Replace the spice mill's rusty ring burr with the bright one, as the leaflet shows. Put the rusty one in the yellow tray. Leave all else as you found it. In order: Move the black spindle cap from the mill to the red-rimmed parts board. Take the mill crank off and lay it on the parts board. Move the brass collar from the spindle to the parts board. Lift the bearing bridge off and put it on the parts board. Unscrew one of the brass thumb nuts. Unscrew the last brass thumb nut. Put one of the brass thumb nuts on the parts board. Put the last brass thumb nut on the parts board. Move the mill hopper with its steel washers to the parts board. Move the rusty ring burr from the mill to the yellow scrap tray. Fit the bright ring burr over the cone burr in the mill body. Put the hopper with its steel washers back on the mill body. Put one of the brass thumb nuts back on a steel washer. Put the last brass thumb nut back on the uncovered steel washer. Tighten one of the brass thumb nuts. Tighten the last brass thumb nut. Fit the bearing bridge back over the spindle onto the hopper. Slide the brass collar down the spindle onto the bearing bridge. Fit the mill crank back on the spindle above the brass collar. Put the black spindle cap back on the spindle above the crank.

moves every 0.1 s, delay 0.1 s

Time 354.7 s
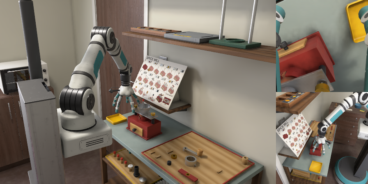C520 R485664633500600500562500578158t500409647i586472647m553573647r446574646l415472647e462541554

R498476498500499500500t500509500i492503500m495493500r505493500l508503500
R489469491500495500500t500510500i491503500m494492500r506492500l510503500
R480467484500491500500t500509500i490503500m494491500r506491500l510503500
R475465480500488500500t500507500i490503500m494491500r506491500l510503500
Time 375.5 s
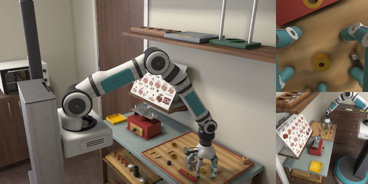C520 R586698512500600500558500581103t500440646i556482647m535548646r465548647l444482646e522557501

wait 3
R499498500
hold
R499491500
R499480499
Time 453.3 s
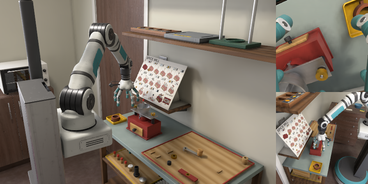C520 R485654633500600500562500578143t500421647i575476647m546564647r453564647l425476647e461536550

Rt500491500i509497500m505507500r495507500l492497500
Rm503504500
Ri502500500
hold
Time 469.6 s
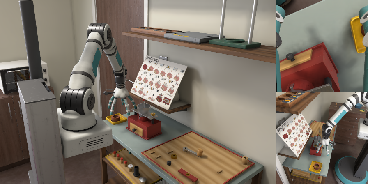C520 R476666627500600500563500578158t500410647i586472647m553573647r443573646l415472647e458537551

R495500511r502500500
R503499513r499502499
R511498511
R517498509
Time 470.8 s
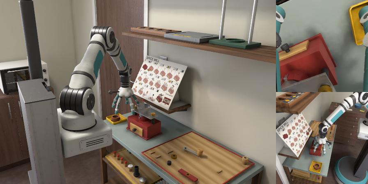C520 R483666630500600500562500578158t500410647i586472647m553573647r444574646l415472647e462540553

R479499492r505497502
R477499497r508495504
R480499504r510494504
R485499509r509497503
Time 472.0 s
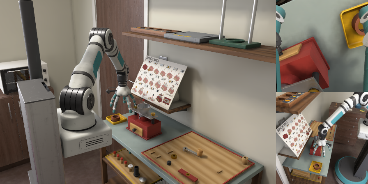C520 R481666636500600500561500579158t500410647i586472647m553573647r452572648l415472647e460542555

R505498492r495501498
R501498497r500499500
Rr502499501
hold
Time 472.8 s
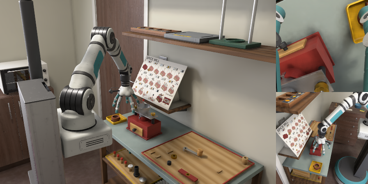C520 R484664633500600500562500578158t500410647i586472647m553573647r447573646l415472647e462540553

R504456493500490500500
R510459486500488500500
R516467480499487500500
R521478475499485500500
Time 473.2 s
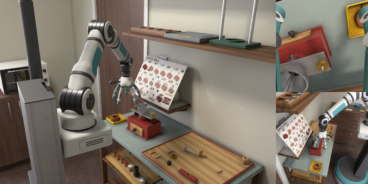C520 R487647630500600501551499586158t500410647i586472647m553573647r447573646l415472647e461532545

R524487472500483500500
R528494466500483500500
R533498460500484500500
R536499457499484500500
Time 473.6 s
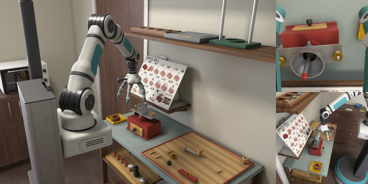C520 R498640618500600500529500596158t500410647i586472647m553573647r447573646l415472647e464525536

R535499458499484500500
R531502463500484500500
R526506468500483499500
R521515473499485499500
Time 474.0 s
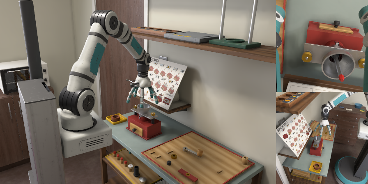C520 R513641601499600500504500600158t500410647i586472647m553573647r447573646l415472647e469521528

R517524478499487500500
R511527486500490500500
R504525493500492499500
R500514497
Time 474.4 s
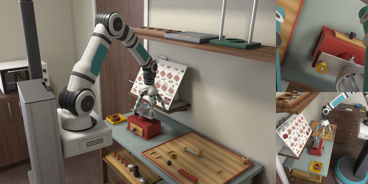C520 R521650592499600500484500599158t500410647i586472647m553573647r447573646l415472647e474523528

R499503499500499500500
hold
hold
R500509498
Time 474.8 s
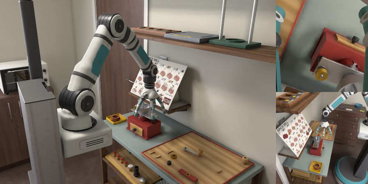C520 R521654591500600500480500598158t500410647i586472647m553573647r447573646l415472647e475525529

R500519498
R500523498
R501520498
R502512490
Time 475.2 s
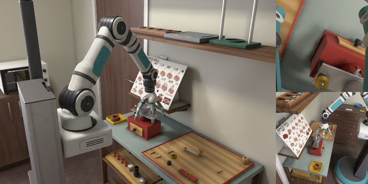C520 R521661591500600499480500598158t500410647i586472647m553573647r447573646l415472647e477528532

R503503481
R497498474
R489499472
R482499476500500500500r507494504
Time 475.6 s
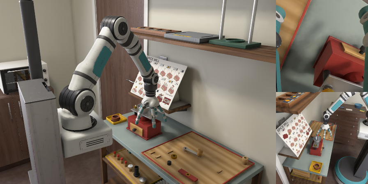C520 R522664585500600500480500598158t500410647i586472647m553573647r441578643l415472647e478527530

R479499486r510493505
R484499502r509498503
R492500516r502500501
R503500523r499502500
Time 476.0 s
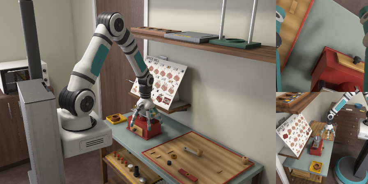C520 R515664580500600500480500598158t500410647i586472647m553573647r448571647l415472647e475524528

R511499525r498502499
R517498519r492505497
R519499510r489507495
R516499495r487503496
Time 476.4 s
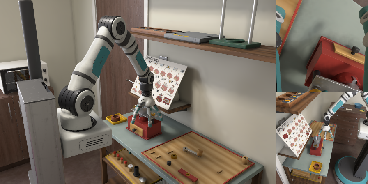C520 R518665590500600499479500598158t500410647i586472647m553573647r456572649l415472647e477528533

R508499483r493501497
R497498475r499499500
R489498473
R483499477r507495504
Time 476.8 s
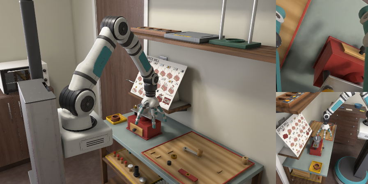C520 R521664583500600500480500598158t500410647i586472647m553573647r439577642l415472647e478526529

R480500486r509493505
R484499502r509495504
R492499516r503499501
R502500523r501502500
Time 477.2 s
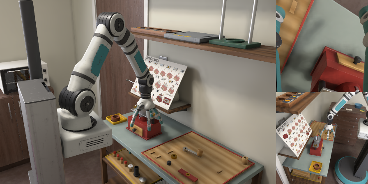C520 R515664580500600500480500598158t500410647i586472647m553573647r446571647l415472647e475524528

R511500525
R517499520r492509496
R520499511r488510495
R516499495r489507495
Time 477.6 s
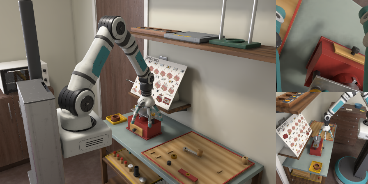C520 R517665590500600500479500598158t500410647i586472647m553573647r457572649l415472647e477528533

R508499482r493502498
R497498475r499498500
R489498473r501495502
R483499477r507492505
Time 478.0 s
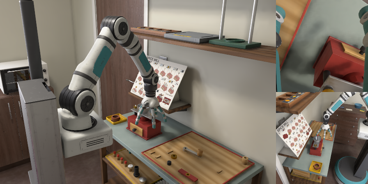C520 R521665583500600500480500598158t500410647i586472647m553573647r438579642l415472647e478526529

R480500486r511491506
R484500502r509494504
R492499515r503499501
R502500523r500502500
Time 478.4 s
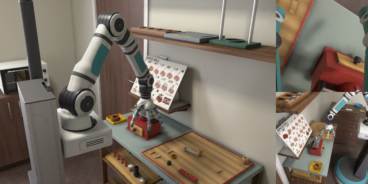C520 R515665580500600500480500598158t500410647i586472647m553573647r447570647l415472647e475524528

R510499525r499504499
R517499520r493510496
R521499512r487512494
R517499496r486509494
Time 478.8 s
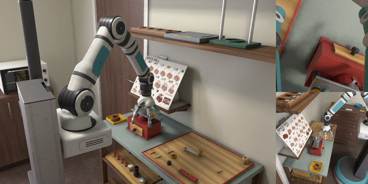C520 R517665589500600500479500598158t500410647i586472647m553573647r459570650l415472647e477528533

R509499482r491502497
R497498475r498498500
R488499473r501495502
R482500478r507493504
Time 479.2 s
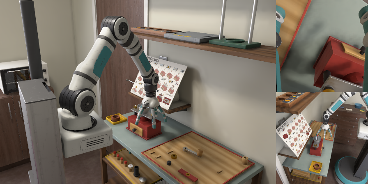C520 R522665585500600500480500598158t500410647i586472647m553573647r441578643l415472647e478527530

R480500486r510492505
R484499502r509495504
R492499515r503500501
R503500523r501502500
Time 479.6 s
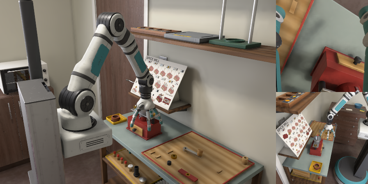C520 R515665580500600500480500598158t500410647i586472647m553573647r447570647l415472647e475524528

R511499525r499503499
R517499520r492509496
R520499513r487511495
R514499504r486508495
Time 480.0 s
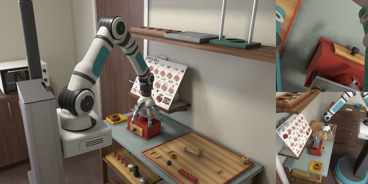C520 R517665589500600500479500598158t500410647i586472647m553573647r459570650l415472647e477528533

R505499499r493501498
Rr499497500
Rr501496501
Rr502498501
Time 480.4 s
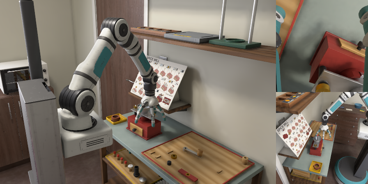C520 R521665591500600500480500598158t500410647i586472647m553573647r445575646l415472647e479529534

hold
R501499494
R503499486
R500498478
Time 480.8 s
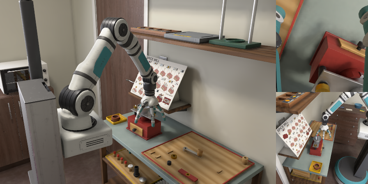C520 R522665590500600500480500598158t500410647i586472647m553573647r446573646l415472647e479529532

R493499472
R485499473r505495503
R480499480r510493505
R481499494r510493505
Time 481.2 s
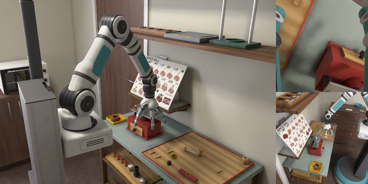C520 R520665581500600500481500598158t500410647i586472647m553573647r439575643l415472647e477525528

R488500510r505498502
R498500520r500501500
R507500525
R514499523r496506497
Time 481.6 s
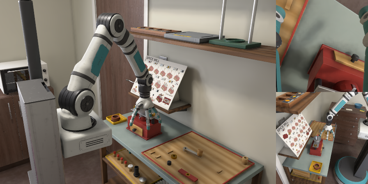C520 R515665585500600500480500598158t500410647i586472647m553573647r455566650l415472647e476526531

R519499515r489508495
R518499503r486507495
R513499488r490504496
R502499478r497500499
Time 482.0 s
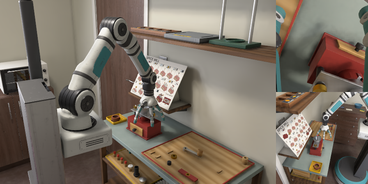C520 R521665590500600500479500598158t500410647i586472647m553573647r448574646l415472647e478529533

R492498473r501498501
R485499475
R480500481r510493506
R481499494r510493506
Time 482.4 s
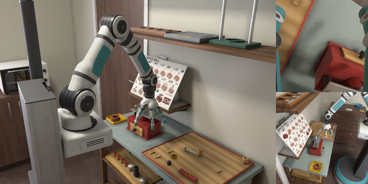C520 R520665581500600500481500598158t500410647i586472647m553573647r438576643l415472647e477525528

R488499509r507498503
R498500519r502500500
R507500525r500502499
R514499524r496505497
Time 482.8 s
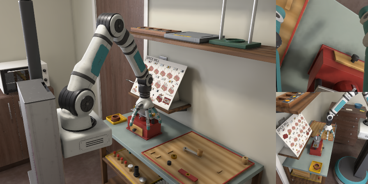C520 R514665583500600500480500598158t500410647i586472647m553573647r451568649l415472647e475525530

R519499516r489509495
R519499503r488509495
R513499488r490505496
R502499478r497500500
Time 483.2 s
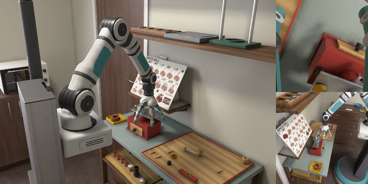C520 R521665590500600500479500598158t500410647i586472647m553573647r448574646l415472647e478529533

R492498473r500497501
R485499475r504493504
R480500480r510491506
R481499493r511491506
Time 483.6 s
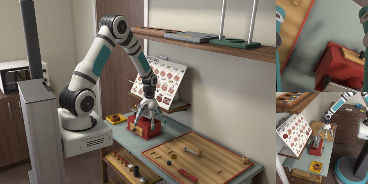C520 R520665581500600500481500598158t500410647i586472647m553573647r437576643l415472647e477525529

R488499510r507498502
R498500520r501501500
R507500525
R514499523r496506498
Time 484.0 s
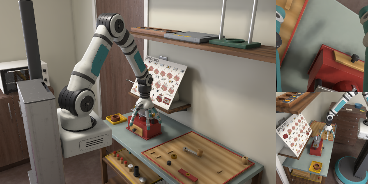C520 R514665583500600500480500598158t500410647i586472647m553573647r451567649l415472647e475525530

R519499516r489509495
R517499508r486507495
R509499500r491504496
Rr498500499
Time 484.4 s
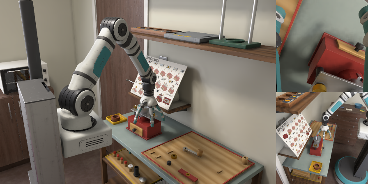C520 R521665591500600500479500598158t500410647i586472647m553573647r448574647l415472647e478529534

Rr501498501
hold
hold
R503499493
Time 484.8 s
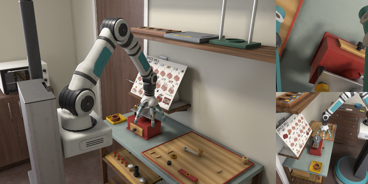C520 R521665591500600500480500598158t500410647i586472647m553573647r446574646l415472647e479529534

R505499487
R502499482
R497499480
R491499479r503496502
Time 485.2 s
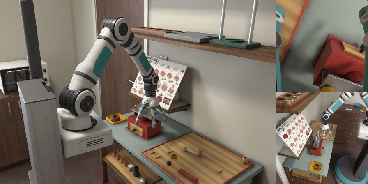C520 R523665587500600500480500598158t500410647i586472647m553573647r444576645l415472647e479528532

R486499480r506495503
R483500485r509495504
R483499493r508497503
R487499503r503500501
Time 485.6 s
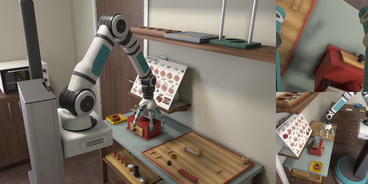C520 R518665579500600500481500598158t500410647i586472647m553573647r446572647l415472647e477525528

R491499510r500501500
R497500516r498502499
R502500519
R509499519
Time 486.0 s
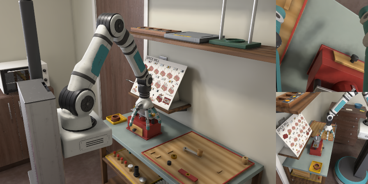C520 R514665584500600500480500598158t500410647i586472647m553573647r451570649l415472647e475526531

R513499516r494504497
R516499509r492504497
R516499501r492502497
R512499494
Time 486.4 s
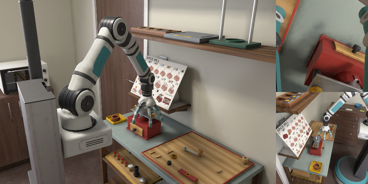C520 R519666590500600500479500598158t500410647i586472647m553573647r448573647l415472647e477529534

R507498488r500499500
R502498483r502499501
R497499480
R491500479r504497502
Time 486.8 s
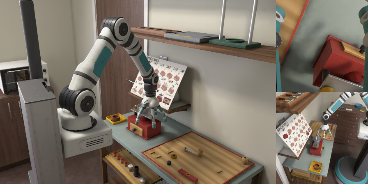C520 R522665586500600500480500598158t500410647i586472647m553573647r444575645l415472647e479528532

R486500480r507495504
R483499486r509495505
R484499494r509497504
R487499503r503499501
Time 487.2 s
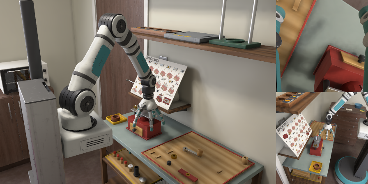C520 R518665579500600500481500598158t500410647i586472647m553573647r446572647l415472647e477525528

R491499510r500501499
R497499516
R503500519r498502499
R509499519
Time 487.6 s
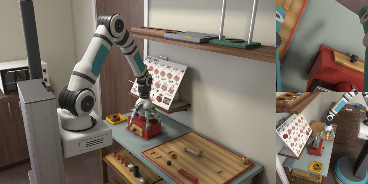C520 R514665583500600500480500598158t500410647i586472647m553573647r450571648l415472647e475525530

R513499516r493504498
R515499509r491504497
R515499502r492502497
R509499499r496500498
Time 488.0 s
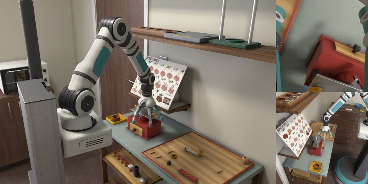C520 R519666591500600500480500598158t500410647i586472647m553573647r447574647l415472647e478529534

Rr500499500
Rr502499501
hold
R500499498
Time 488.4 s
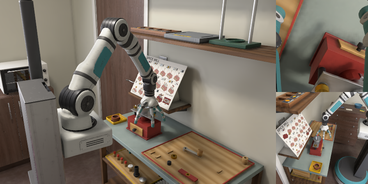C520 R521666591500600500480500598158t500410647i586472647m553573647r446573646l415472647e479529534

R503498493
R505498488
R502499483
R497499479
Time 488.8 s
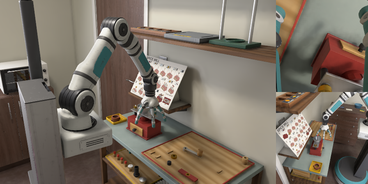C520 R522665588500600500480500598158t500410647i586472647m553573647r446574646l415472647e479529533

R491499478r503496502
R486499480r507494504
R483500485r510493505
R483499494r509495504
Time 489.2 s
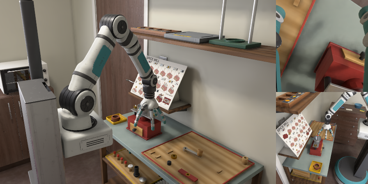C520 R520665580500600500481500598158t500410647i586472647m553573647r440573645l415472647e477525528

R487499503r504499501
R491499510r500502499
R497500516r498503499
R502499519r498502499
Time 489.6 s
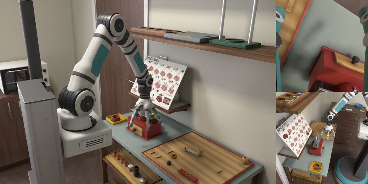C520 R514665581500600500480500598158t500410647i586472647m553573647r449571648l415472647e475524529

R508499518
R513499515r495503498
R516499509r493503497
R516498502r492502497
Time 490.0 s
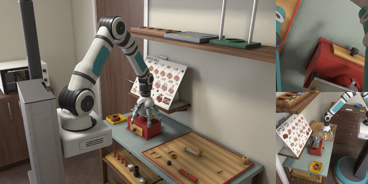C520 R516666589500600500479500598158t500410647i586472647m553573647r452572648l415472647e476528533

R512499494r495501498
R507499488r499500500
R502499483r502499501
R497499480
